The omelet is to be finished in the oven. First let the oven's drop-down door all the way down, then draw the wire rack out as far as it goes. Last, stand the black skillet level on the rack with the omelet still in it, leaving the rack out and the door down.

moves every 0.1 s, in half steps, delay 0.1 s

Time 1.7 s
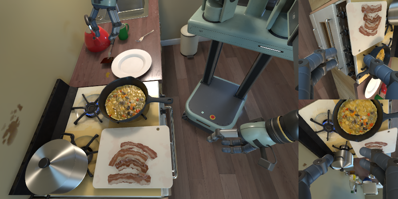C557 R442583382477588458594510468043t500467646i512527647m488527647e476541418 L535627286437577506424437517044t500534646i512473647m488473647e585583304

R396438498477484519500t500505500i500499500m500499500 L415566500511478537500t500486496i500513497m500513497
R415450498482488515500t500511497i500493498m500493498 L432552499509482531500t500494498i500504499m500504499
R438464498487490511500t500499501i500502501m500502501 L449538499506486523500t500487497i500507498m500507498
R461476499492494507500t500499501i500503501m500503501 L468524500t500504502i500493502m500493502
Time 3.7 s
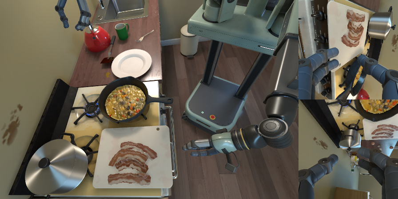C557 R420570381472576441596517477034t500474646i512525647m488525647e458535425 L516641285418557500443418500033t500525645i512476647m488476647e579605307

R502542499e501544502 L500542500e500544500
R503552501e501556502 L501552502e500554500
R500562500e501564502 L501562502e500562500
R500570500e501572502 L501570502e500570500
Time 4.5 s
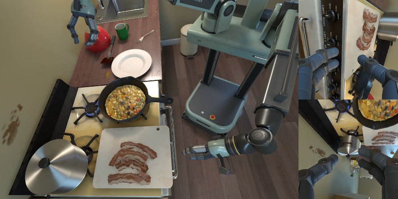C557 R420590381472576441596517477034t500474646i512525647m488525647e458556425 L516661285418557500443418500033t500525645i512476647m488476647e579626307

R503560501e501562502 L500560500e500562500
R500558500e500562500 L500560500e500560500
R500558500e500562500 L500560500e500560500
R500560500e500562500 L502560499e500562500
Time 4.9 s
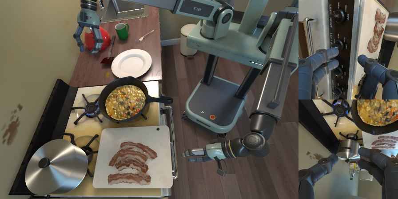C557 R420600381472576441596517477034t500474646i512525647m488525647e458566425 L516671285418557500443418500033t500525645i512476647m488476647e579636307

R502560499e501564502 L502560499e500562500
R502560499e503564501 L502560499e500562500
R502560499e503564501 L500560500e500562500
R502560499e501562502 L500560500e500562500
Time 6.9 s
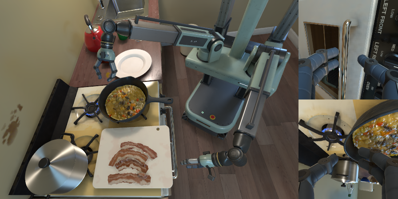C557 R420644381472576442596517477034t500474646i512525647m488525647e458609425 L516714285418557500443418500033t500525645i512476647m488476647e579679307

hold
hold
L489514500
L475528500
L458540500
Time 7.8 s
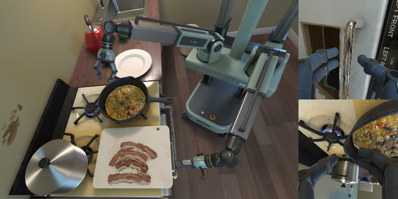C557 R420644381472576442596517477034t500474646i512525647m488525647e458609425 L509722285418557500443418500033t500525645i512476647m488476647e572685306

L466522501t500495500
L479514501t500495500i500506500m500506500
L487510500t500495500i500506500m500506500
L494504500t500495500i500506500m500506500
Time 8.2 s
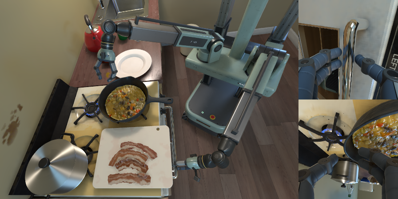C557 R420644381472576442596517477034t500474646i512525647m488525647e458609425 L502726285418557500443418500021t500519645i512482647m488482647e566689306

Lt500495500i500506500m500506500
Lt500495500i500506500m500506500
Lt500495500i500506500m500506500
Lt500495500i500506499m500506499
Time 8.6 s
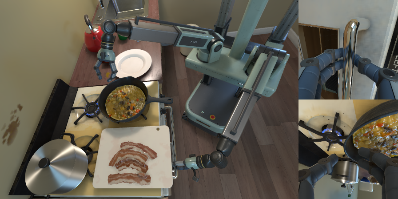C557 R420644381472576442596517477034t500474646i512525647m488525647e458609425 L501727285418557500443418500008t500513645i512489647m488489647e565689306

Lt500495500i500506499m500506499
Lt500499500i500501500m500501500
L506500500t500493496i500505497m500505497
L511502500t500482490i500513493m500513493
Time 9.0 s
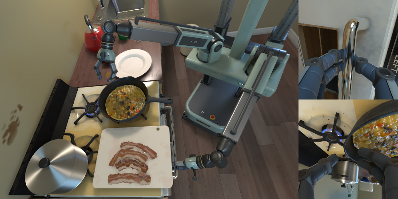C557 R420644381472576441596517477034t500474646i512525647m488525647e458609425 L501727285418557500443418500000t500510646i512495646m488495646e565689306

L519502500t500473482i500520488m500520488
L530504500501500502500t500472481i500519489m500519489
L542504498t500472482
L555506500499500504500i500518490m500518490
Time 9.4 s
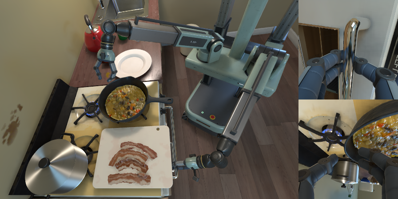C557 R419644381472576442596517477034t500474646i512525647m488525647e457609425 L501727285418557500443418500000t500508644i512499644m488499644e566689306

L571510498499500504500
L591514500500500506500
R504494501 L606520499501500508500
L616528499501500508500
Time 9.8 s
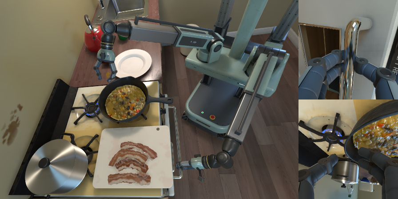C557 R419644381472576441596517477034t500474646i512525647m488525647e458609425 L509729285416555500445416501000t500508644i512500644m488500644e572691306

R503496501 L620534498500500511500
L626544498500500511500
L633552498500500513500
R502498499 L635562499500500513500
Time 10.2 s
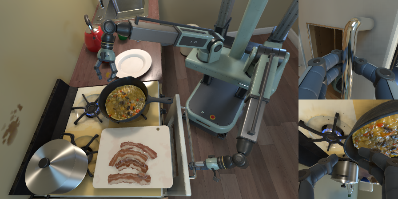C557 R420644381472576441596517477034t500474646i512525647m488525647e458609425 L527734285413550500450413501000t500507643i512500644m488500644e589698307

L635570499500500513500
L631578499500500513500t500474484i500518489m500518489
L626584498500500513500
L622588497500500513500t500487493i500509495m500509495
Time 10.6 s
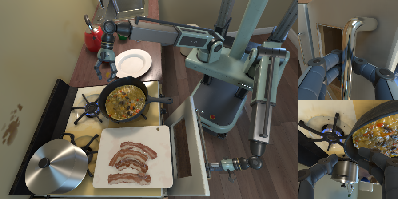C557 R420644381472576441596517477034t500474646i512525647m488525647e458609425 L547745285410544500456410501000t500506643i512500644m488500644e607709308

L616592499500500511500t500501500i500500501m500500501
L608594498500500511500t500503500i500498500m500498500
L597592498500498511500t500504500i500496500m500496500
L582584499501500510500t500510500i500485500m500485500
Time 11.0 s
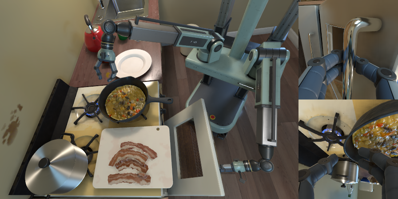C557 R420644381472576441596517477034t500474646i512525647m488525647e458609425 L564759285407538500462407501000t500510644i512499644m488499644e623724308

L568574500501500508500t500514500i500479501m500479501
R500498500 L551560499t500513500i500484502m500484502
L538544499499500504500t500509499i500491502m500491502
L525526500t500503499
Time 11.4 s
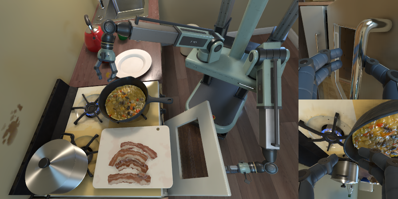C557 R420644381472576441596517477034t500474646i512525647m488525647e458609425 L574770285406533500467406500031t500529646i512481645m488481645e633737307

Lt500498499
L508504499t500495499
Lt500493499
Lt500492499
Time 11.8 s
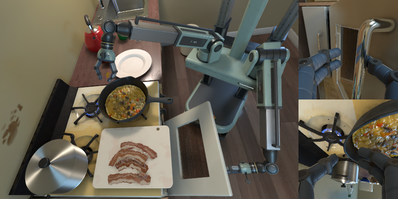C557 R420644381472576441596517477034t500474646i512525647m488525647e458609425 L576773285406533500467406501036t500532646i512479646m488479646e635740307

Lt500491499
Lt500491499
Lt500491499
hold
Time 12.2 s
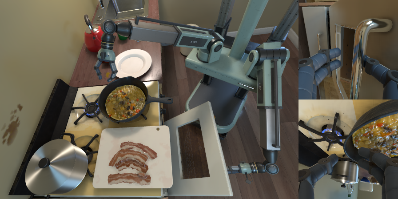C557 R420644381472576441596517477034t500474646i512525647m488525647e458609425 L576773285405533500467405501030t500526646i512479646m488479646e636740307

L504496501t500493499
L506490500
L515482499
L525470500501500496500
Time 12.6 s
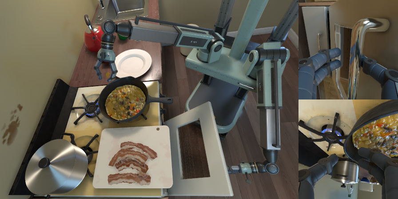C557 R420644381472576441596517477034t500474646i512525647m488525647e458609425 L576772285405533500467405501026t500523646i512479646m488479646e636740307

L540458499499498492500t500498499
L551448499500498487500
L549438502500500481500t500500499
L539426501501500474500t500501500
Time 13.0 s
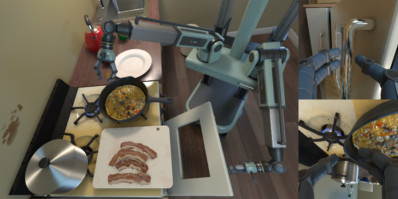C557 R420644381472576441596517477034t500474646i512525647m488525647e458609425 L583766285407537499463407500024t500520645i512479646m488479646e639733308

L517416500501500466500t500502501
L492404501501500460500
L468400500501500453500
L449400499500500451500
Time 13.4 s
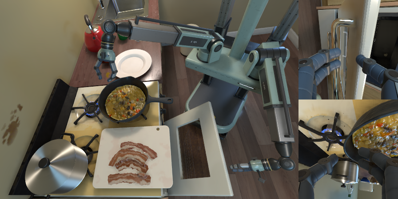C557 R420644381472576442596517477034t500474646i512525647m488525647e458609425 L585751285418557500443418500026t500522645i512479646m488479646e637709309

L432410500500500451500
L419426499500500451500
L411450499499500456500
L408478498501500460500
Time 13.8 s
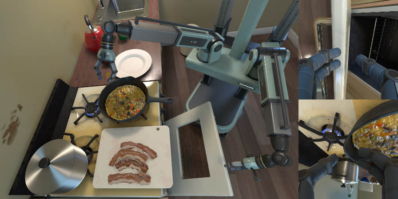C557 R420644381472576442596517477034t500474646i512525647m488525647e458609425 L575740285434575500425434500026t500522645i512479646m488479646e624693310

L413510499500500464500
L422538500500500468500
L439558500500500475500
L465566502500500481500
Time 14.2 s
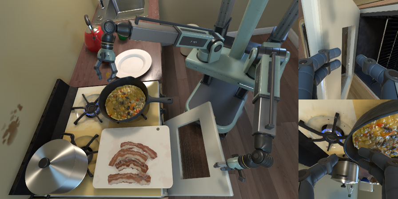C557 R420644381472576442596517477034t500474646i512525647m488525647e458609425 L562742285450587500413450500026t500522645i512479646m488479646e603686308

L496566501
L525564500500500494500
L549568502
L561570500i500497501m500497501
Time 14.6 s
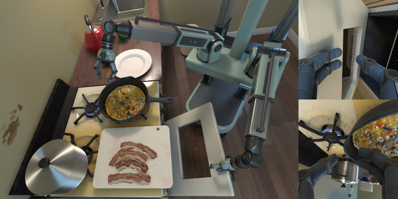C557 R420644381472576441596517477034t500474646i512525647m488525647e458609425 L561752285456590500410456500024t500522645i512481646m488481646e597693308

L570576501
L572582500
L577588501i500497501m500497501
L575596501i500496501m500497501
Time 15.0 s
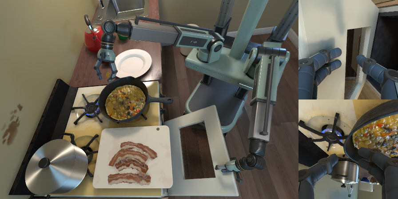C557 R420644381472576441596517477034t500474646i512525647m488525647e458609425 L571765285456590500410456500025t500522645i512480646m488480647e605702308

L575602501m500497500
L570608501m500497500
L566614500i500497500m500497500
L559616500
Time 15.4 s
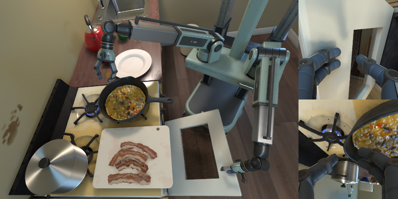C557 R420644381472576441596517477034t500474646i512525647m488525647e458609425 L583781285456590500410456500027t500522645i512479647m488479647e614716308

L551616501
L544612499
L536604500
L530592500
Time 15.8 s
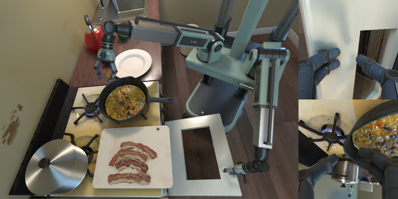C557 R420644381472576441596517477034t500474646i512525647m488525647e458609425 L591800285456590501410456500027t500522645i512478647m488478647e621732307

L523578500
L517562500m500499500
L513546500i500499500
L506532500
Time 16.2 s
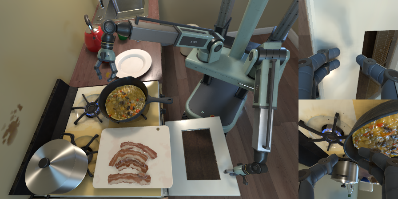C557 R420644381472576441596517477034t500474646i512525647m488525647e458609425 L595812285456590500410456500027t500522645i512478647m488478647e625744306

L504522501m500500501
L502514499i500500501
hold
L500504500
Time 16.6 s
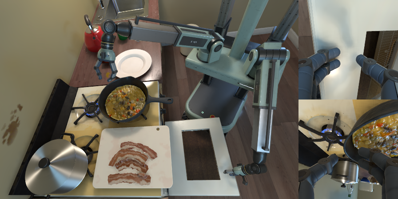C557 R420644381472576441596517477034t500474646i512525647m488525647e458609425 L595816285456590500410456500027t500522645i512478647m488478647e626748306

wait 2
L500502500
L500506500i500500499m500500499
L502510499
L503512501
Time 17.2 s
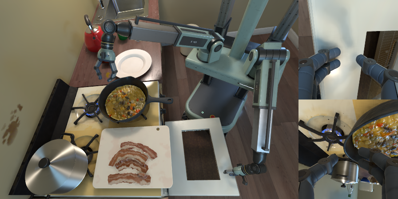C557 R420644381472576441596517477034t500474646i512525647m488525647e458609425 L595817285456590500410456500027t500522645i512479647m488479647e626748306

L503514501
L502514499
L502514499i500499501m500499501
L502512499
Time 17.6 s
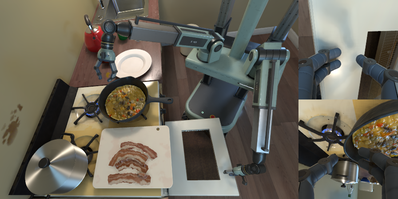C557 R420644381472576441596517477034t500474646i512525647m488525647e458609425 L596819286456590500410456500026t500522645i512480646m488480646e626750306

L502510499i500498501
Lm500498501
L500498500m500496501
L498498501i500495502m500495502
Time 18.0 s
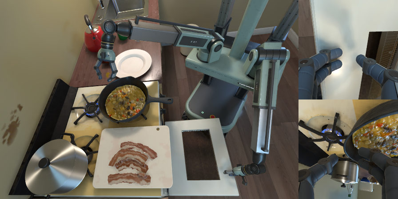C557 R420644381472576441596517477034t500474646i512525647m488525647e458609425 L596820285456590500410456500023t500522645i512482645m488482646e626751306

Li500494502
Lm500495502
Li500495502
Li500495502m500495501
L498500501
L492492501499500503500i500494501m500495501
L481482500499500504500m500495501
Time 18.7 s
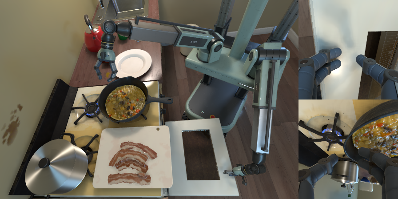C557 R420644381472576441596517477034t500474646i512525647m488525647e458609425 L596820285456590500410456500026t500522645i512480647m488480647e626751306

L461464505500500511500
L442448510501500515500i500499500m500501500
L419438522501500521500i500503499m500503499
L401436533500500523500i500504499
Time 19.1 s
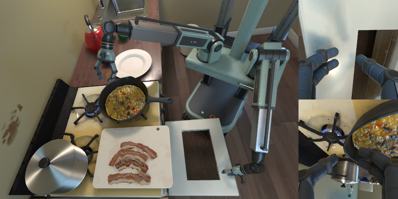C557 R420644381472576442596517477034t500474646i512525647m488525647e458609425 L591815286452588500412452500030t500522645i512475648m488476647e624748307

L388438543499500526500
L383442552499500528500m500501500
L380444557500500530500
L378448558500500530500
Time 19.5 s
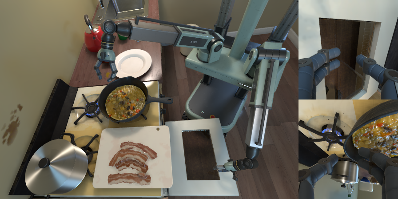C557 R420644381472576442596517477034t500474646i512525647m488525647e458609425 L574805292441581500419441500027t500522645i512478647m488478647e615743313

L378448558500500530500
L376448558501500527500
L378448558501500527500
L376448558501500527500
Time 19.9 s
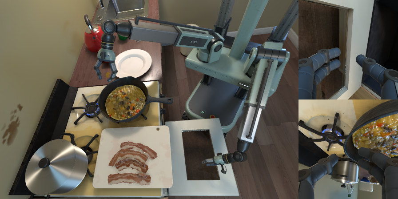C557 R420644381472576442596517477034t500474646i512525647m488525647e458609425 L554797301430571500429430500027t500522645i512479647m488479647e605740321

L378448558500500530500
L379448559500500530500
L379450559500498530500
L378450558499500528500
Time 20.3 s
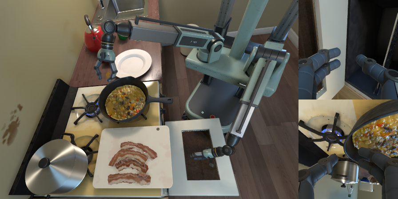C557 R420644381472576442596517477034t500474646i512525647m488525647e458609425 L534789311420560500440420500027t500522645i512479647m488479647e594739329

L374454553500500525500
L372458547500500523500
L368468536500500519500
L365478526501500515500
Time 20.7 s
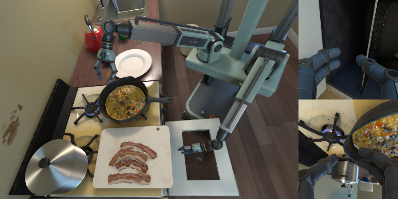C557 R420644381472576442596517477034t500474646i512525647m488525647e458609425 L514781319412548500452412500027t500522645i512479647m488479647e580739337

L365492513
L367504506
L377514501
L392520500t500495500i500505500m500505500
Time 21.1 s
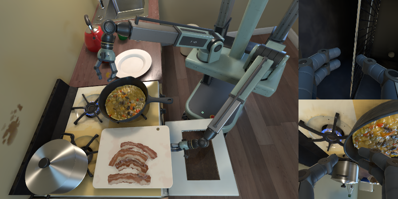C557 R420644381472576442596517477034t500474646i512525647m488525647e458609425 L492779323409542500458409500027t500522645i512479647m488479647e563741338

L415522500
L437522501t500495500i500505500m500505500
L460516501t500495500i500505500m500505500
L477510500t500495500i500505500m500505500
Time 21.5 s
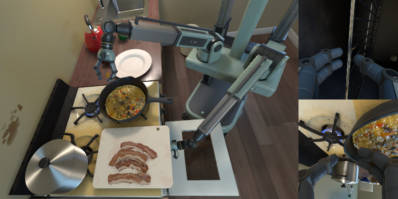C557 R420644381472576442596517477034t500474646i512525647m488525647e458609425 L477782322409542500458409500018t500518645i512483647m488483647e549744337

Lt500500499i500505500m500505500
Lt500501500i500505500m500506500
Li500505500m500505500
L498504501i500505500m500506500
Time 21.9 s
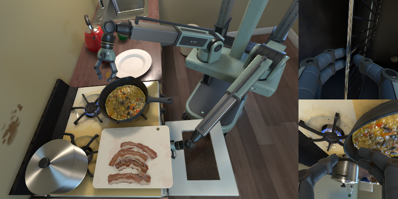C557 R420644381472576441596517477034t500474646i512525647m488525647e458609425 L474783322409542500458409500012t500517645i512488647m488489647e546746337

Lt500501500i500505500m500506500
Lt500497499i500502499m500502499
Lt500486495i500509495m500508495
Lt500475489i500516491m500516491
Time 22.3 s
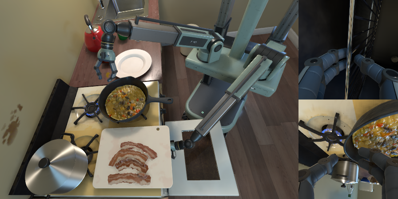C557 R420644381472576441596517477034t500474646i512525647m488525647e458609425 L474783323409542500458409500008t500519645i512494647m488494647e546746337

L504502501t500469483i500521488m500521487
L513502500
L530504500m500522488
L551504501
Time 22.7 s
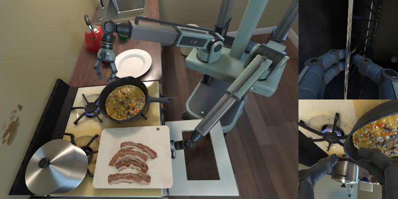C557 R420644381472576441596517477034t500474646i512525647m488525647e458609425 L473783323409541500459409500003t500515644i512495645m488495645e546746337

L581504501
L606504501
L627504500
L638504500499500498500
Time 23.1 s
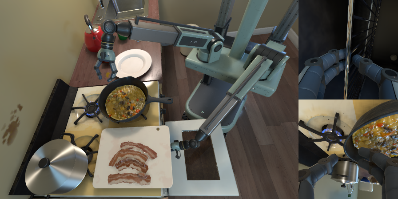C557 R420644381472576441596517477034t500474646i512525647m488525647e458609425 L483783323409541500459409500003t500515644i512495645m488496646e555745337

L644504500
L644504500
L644504500
L642504501
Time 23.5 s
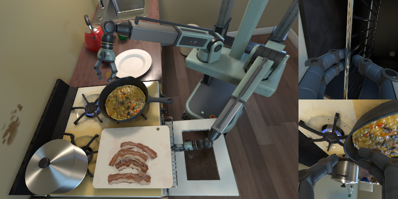C557 R420644381472576441596517477034t500474646i512525647m488525647e458609425 L505783323409541500459409500003t500515644i512495645m488496646e574744339

L633504500
L623504501
L604504500
L587504499
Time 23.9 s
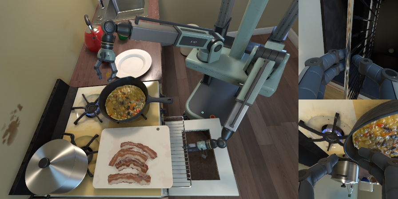C557 R420644381472576441596517477034t500474646i512525647m488525647e458609425 L526783323409541500459409500003t500515644i512495645m488496646e593743340

L564504501
L547504501
L532504500
L522504501
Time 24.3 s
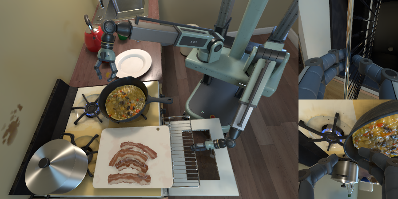C557 R420644381472576441596517477034t500474646i512525647m488525647e458609425 L537783323409541500459409500003t500515644i512495645m488496646e602743341

hold
hold
hold
L515502499t500484494i500510495m500511495
L517500500t500499500i500499500m500500501
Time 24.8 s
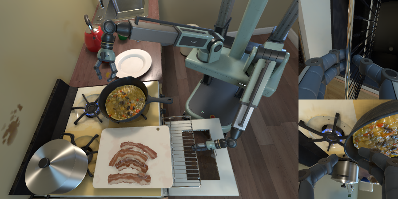C557 R420644381472576441596517477034t500474646i512525647m488525647e458609425 L539783323409541500459409500004t500517645i512496645m488496646e603743341

L521498499t500502500i500498500m500498500
L525494500t500503499i500496500m500496499
L530482500t500509499i500483500m500482499
L534466501t500513500i500481501m500477500
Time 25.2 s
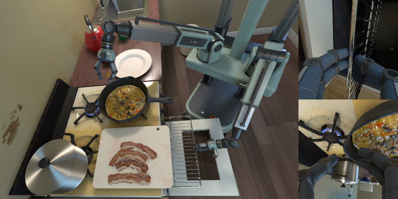C557 R420644381472576441596517477034t500474646i512525647m488525647e458609425 L542783323409542500458409500014t500522645i512490646m488491646e606742341

R500498500 L539442501t500508501i500485501m500482501
L534418501t500500501m500492501
L522396501495502498500t500496500m500499500
L504378501489504493500m500501500
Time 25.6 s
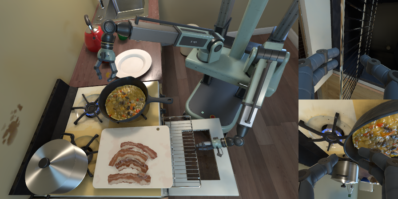C557 R420644381472576441596517477034t500474646i512525647m488525647e458609425 L547774323409542500458409500037t500529646i512476646m488474647e610736342

L483370500481508488500i500499500
L466366501475510483500
L453368499469512479500
L445370500464514477500
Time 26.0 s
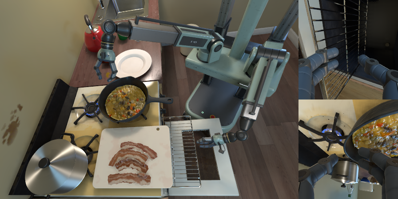C557 R420644381472576441596517477034t500474646i512525647m488525647e458609425 L545754323413548499452413511034t500526645i512475646m488475646e609716344

L441372500462516475500
L439372500459516474500
L437370501459516474500
L439370500459514474500
